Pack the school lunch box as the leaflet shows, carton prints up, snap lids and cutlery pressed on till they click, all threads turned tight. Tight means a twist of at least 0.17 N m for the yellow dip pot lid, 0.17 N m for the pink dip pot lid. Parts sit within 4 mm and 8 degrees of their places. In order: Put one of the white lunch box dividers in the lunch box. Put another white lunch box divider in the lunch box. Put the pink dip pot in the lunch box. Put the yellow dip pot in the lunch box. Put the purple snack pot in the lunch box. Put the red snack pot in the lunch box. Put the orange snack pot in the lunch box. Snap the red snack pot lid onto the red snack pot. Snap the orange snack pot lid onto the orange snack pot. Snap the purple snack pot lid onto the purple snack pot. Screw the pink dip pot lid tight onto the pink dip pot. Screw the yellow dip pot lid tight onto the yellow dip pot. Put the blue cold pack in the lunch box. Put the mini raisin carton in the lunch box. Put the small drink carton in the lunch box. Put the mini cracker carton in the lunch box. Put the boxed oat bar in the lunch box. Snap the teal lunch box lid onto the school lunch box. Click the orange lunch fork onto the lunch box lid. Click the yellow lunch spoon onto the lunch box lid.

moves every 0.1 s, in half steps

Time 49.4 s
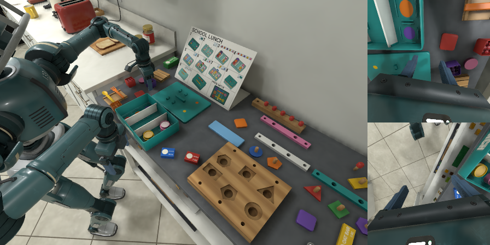C548 R439651348500600500519500598110e412589279 L449659467500600500448501586054e392602513

L490496617502436500500
L491502609500440500500
L490512597500448502500
L495526569502470502500
L496534536502490500500
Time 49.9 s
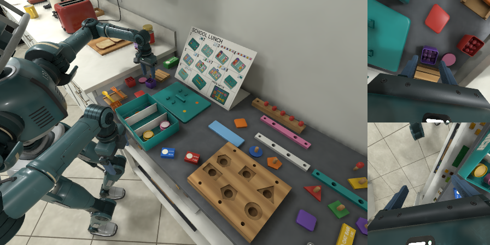C548 R439651348500600500519500598110e412589279 L446663492500600500417500556054e377606518

L499524514
hold
hold
L500500498
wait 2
L500526498500500500509
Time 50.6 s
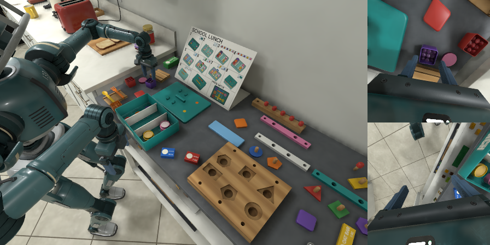C548 R439651348500600500519500598110e412589279 L446665493500600500417500556054e376607518

L500550496e506500496
L500552496e508498495
L502538498
L500520500
L500506500
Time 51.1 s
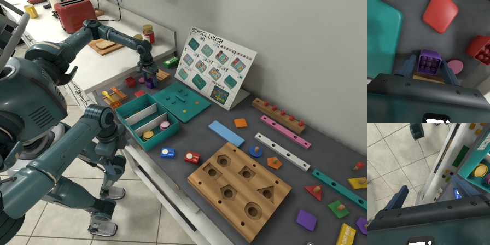C548 R439651348500600500519500598110e413588279 L446675492500600500417500556063e377607518

hold
hold
L500500500500500500479
hold
hold
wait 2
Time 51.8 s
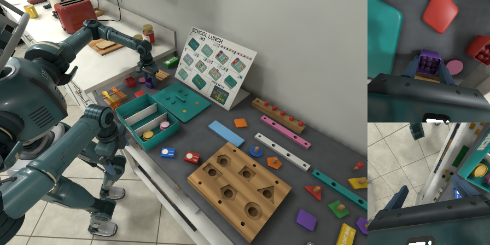C548 R439651348500600500519500598110e413588279 L446675492500600500417500556046e377607518

hold
L500500500500500500495
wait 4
L500480500
L500458500
L500440500
L500432496
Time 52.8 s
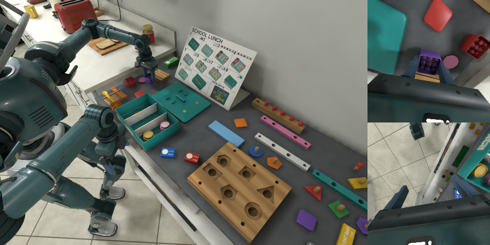C548 R439651348500600500519500598110e413588279 L446666492500600500417500556046e376606518

L502430470
L502434440500502500500
L502460414500512500500
L503486398500520502500
L503502388500522502500e566478474
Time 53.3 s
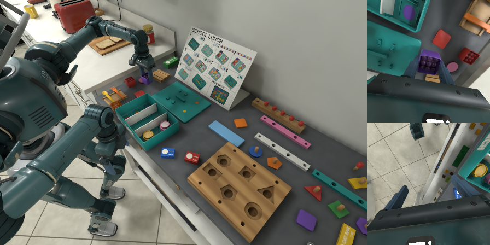C548 R439651348500600500519500598110e413588279 L447654475500600500422500562046e385603516

L503508388498520500500e566478470
L503508392498520498500e566482466
L503508396498518500500
L502506416498514500500
L502506440500510500500
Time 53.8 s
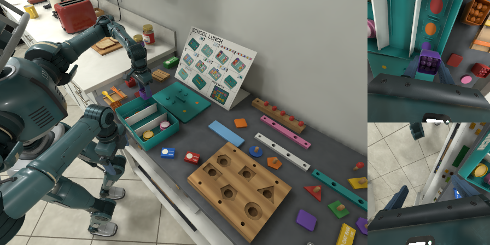C548 R439651348500600500519500598110e413588279 L448656445500600500434500575046e402598506

L500504470500506500500
hold
hold
hold
hold
L500504502500502500500
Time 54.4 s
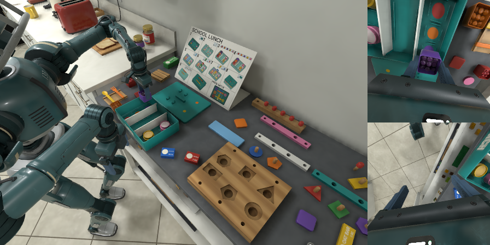C548 R439651348500600500519500598110e413588279 L448657443500600500435500576046e405598504

L500512502
L500534502
L500552500
L500560500
L500556500
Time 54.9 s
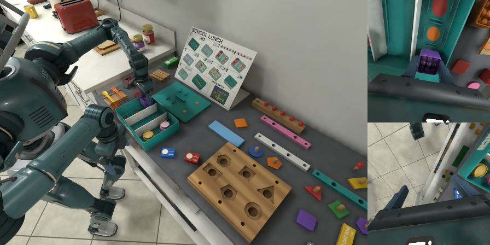C548 R439651348500600500519500598110e413588279 L448667443500600500436499577046e406602504

L498544500e504510498
L498530500
L500514500
hold
L500500500
hold
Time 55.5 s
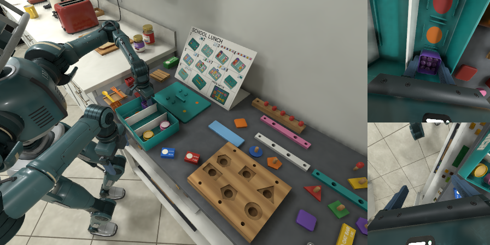C548 R439651348500600500519500598110e413588279 L448674443500600500436500577046e407604504

L500500500500500500510
L500500500500500500506
hold
hold
hold
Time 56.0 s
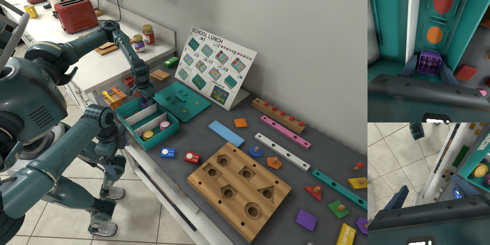C548 R439651348500600500519500598110e413588279 L448674443500600500436500577056e407604504

hold
hold
hold
hold
L500468500
L500438500
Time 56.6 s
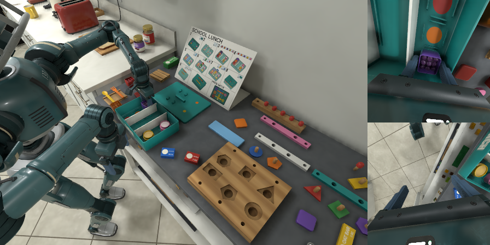C548 R439651348500600500519500598110e413588279 L448672443500600500436500577052e406603504

L500432500
L500446500
L502468500
hold
hold
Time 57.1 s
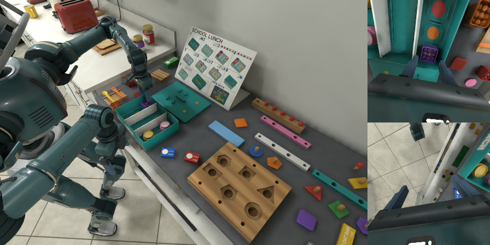C548 R439651348500600500519500598110e413588279 L448660443500600500436500577052e405600504

hold
B500499502
B501496507
B502492515
B504488524
B505484533
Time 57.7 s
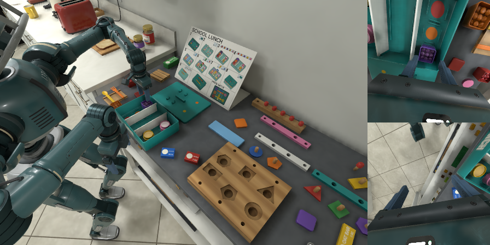C548 R441651349500600500515500599110e418588279 L446660444500600500433500574052e401600504

B506480540
B507477547
B508474553
B509471559
B510468564
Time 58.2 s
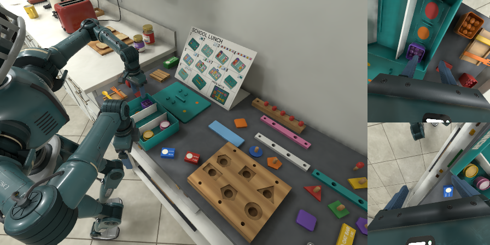C548 R450651355500600500496500600110e440588281 L438660449500600500421500561052e383600499

B511466568
B512465572
B513464574
B513463576
B513462577
